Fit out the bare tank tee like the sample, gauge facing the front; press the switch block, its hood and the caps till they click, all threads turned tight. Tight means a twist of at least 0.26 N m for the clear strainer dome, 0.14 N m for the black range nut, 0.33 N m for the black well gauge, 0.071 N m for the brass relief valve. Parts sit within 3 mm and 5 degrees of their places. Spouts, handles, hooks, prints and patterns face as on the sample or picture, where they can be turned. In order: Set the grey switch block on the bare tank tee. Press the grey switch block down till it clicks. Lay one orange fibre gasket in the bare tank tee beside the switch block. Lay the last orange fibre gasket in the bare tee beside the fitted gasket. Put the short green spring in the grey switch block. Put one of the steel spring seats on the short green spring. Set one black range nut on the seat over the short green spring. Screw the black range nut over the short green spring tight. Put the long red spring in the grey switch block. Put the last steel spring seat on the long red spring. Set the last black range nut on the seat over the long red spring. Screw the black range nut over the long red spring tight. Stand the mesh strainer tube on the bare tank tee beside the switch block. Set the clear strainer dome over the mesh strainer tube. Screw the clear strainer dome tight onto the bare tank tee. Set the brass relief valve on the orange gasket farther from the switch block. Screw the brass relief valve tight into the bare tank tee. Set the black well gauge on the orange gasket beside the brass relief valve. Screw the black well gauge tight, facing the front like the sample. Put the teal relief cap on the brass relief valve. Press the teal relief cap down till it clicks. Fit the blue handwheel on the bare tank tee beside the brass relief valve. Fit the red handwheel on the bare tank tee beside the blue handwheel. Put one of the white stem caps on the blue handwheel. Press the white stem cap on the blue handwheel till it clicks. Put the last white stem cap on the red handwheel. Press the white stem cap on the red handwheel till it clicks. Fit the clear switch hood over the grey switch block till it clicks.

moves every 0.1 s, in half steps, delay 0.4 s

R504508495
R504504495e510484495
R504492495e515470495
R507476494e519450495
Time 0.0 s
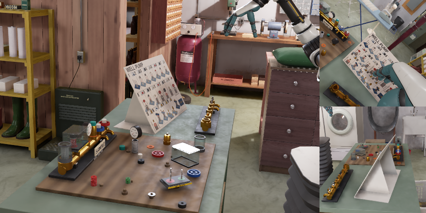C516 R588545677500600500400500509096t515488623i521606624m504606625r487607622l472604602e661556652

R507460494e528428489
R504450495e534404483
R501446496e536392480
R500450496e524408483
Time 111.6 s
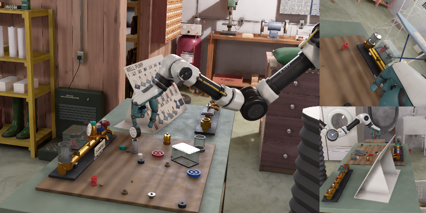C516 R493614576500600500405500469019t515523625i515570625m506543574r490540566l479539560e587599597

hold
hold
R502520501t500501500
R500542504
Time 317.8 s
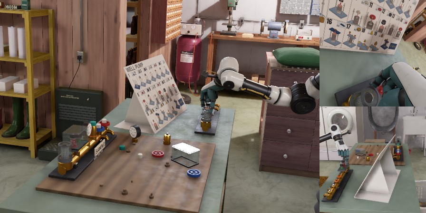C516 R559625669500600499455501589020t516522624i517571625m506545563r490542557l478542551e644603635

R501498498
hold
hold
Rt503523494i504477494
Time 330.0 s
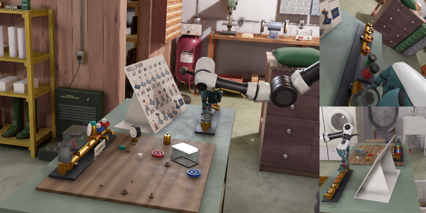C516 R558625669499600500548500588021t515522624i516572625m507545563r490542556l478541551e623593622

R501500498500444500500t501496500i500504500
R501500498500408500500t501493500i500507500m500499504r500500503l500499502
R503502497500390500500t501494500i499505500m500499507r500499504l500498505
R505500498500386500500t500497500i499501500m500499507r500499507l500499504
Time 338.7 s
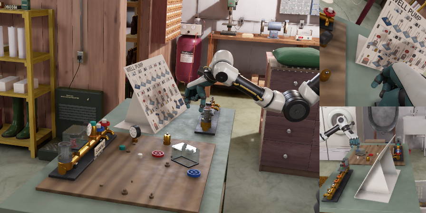C516 R540614635500600500428500570030t515515624i515578625m507543574r490540566l479540559e630603611

B511472537
B505487518
hold
hold
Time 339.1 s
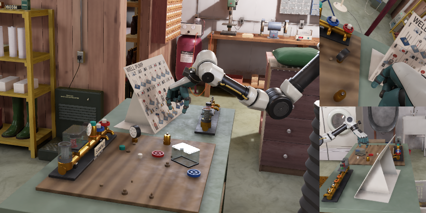C516 R521614629500600500419500558030t515515624i515578625m507543574r490540566l479540559e616603616

hold
hold
hold
hold
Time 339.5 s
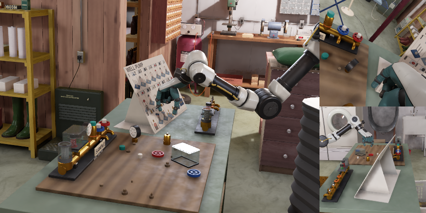C516 R515614624500600500416500554030t515515624i515578625m507543574r490540566l479540559e608604617

hold
hold
hold
hold
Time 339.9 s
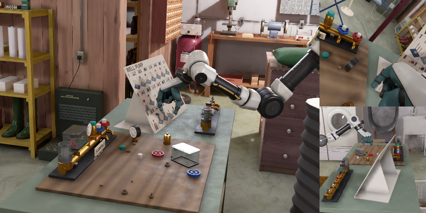C516 R515614625500600500416500554030t515515624i515578625m507543574r490540566l479540559e608603618

R503522499t500503500i500497500
R502546501t500505500i500495500
R504570500
R504576500
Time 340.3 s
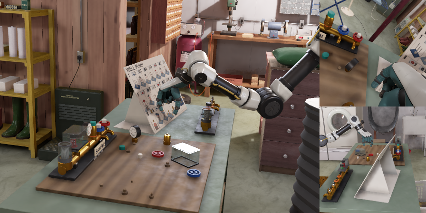C516 R515614624500600500416500554030t515515624i515578625m507543574r490540566l479540559e608603618

R505570498t501514498i502486498m500500498r500500498l500500499
R503552499t500504500i500495500m499500500r499500500l500499500
R503530499t501513497i501486497m500500498r500500498l500500498
R503512499t500493501i499507501m500500501r500500501l500500501
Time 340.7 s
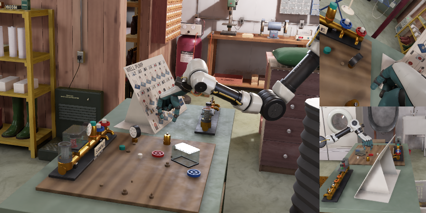C516 R515624624500600500416500554024t515520624i515574625m507543574r490540566l479540559e611605618

Ri499508501
Rt499491502
hold
R503510499
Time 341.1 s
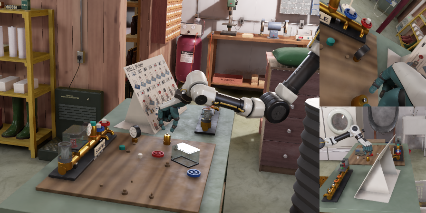C516 R516633624500600500416500554008t516530623i516562624m506543573r490540565l479539558e614608618

R503530499
R501542498
R501540498
R501526498
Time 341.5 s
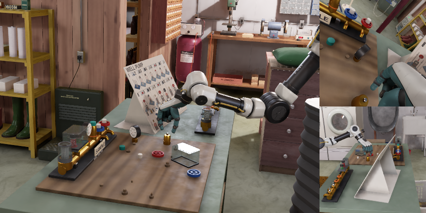C516 R516633624500600500416500554022t515521624i515572625m506543574r490540566l479539559e614608618

R503514499
hold
hold
hold
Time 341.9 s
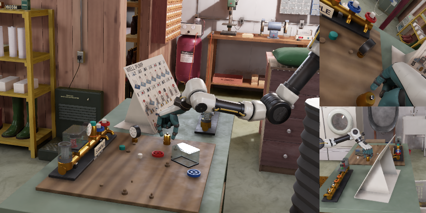C516 R515641624500600500416500554022t515521625i515573625m506543574r490540566l479539559e615609618

Rt500507500i500495500
hold
Rt500506500i500495500
Rt500505500i500495500
Rt500505500i500495500
Rt500500499i500497500
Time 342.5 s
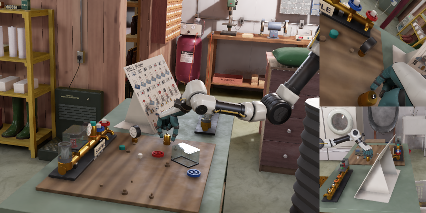C516 R515641624500600500416500554021t515522625i515572625m506543574r490540566l479539559e616609618

Rt501507498i501493498r500500499l500500499
R503498499t501515495i502486495m500500497r500500497l500500497
R503484499t502521493i503481493l501500497
R501468498i503482494m500500497r500500497
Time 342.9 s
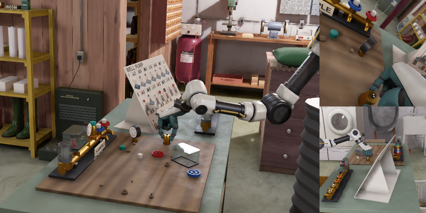C516 R515641624500600500416500554012t515528625i515567626m506543574r490540566l479539559e616609618

R503448499m500500497r500500497l501501498
R504436501501494498500t502519494m500500497l501500498
R505446504503482499500m500500497r500500497l500500498
R504466506500470500500m500500497r500500497l500500498
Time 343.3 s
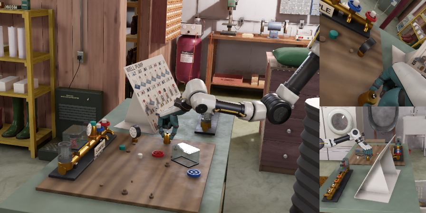C516 R516640624500600500416500554010t515529624i515565625m507543571r490540563l479539557e616609618

R505482508500462500500
R505482510500460500500m500500497r500501498l500501498
R506484511500460500500
R508484514500462500500
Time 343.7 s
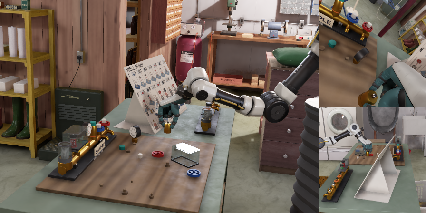C516 R516629625500600501412500547010t515529624i516565625m507543568r490540560l479540554e614607619

R509486514499462502500m500501498r499501499l500501499
R509488516499462502500
R511492517500460500500
R508492518500460500500m500501499r500501499
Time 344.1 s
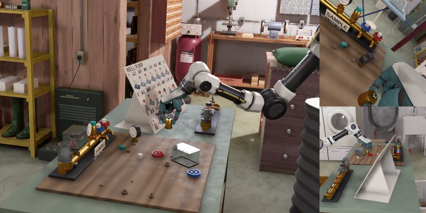C516 R517626627500600501402500521010t515529624i516565625m507543565r490541558l479541552e615607629

R508492518500462500500
R508492518498462499500
R509492516498462499500
R511494517500462500500
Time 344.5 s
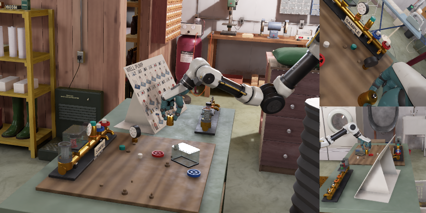C516 R518624631500600501400500498010t515529624i516565625m507544563r490541557l478542552e617605641

R510492519499462502500
R508492518499462502500
R508492518500462500500
R509492516500460500500
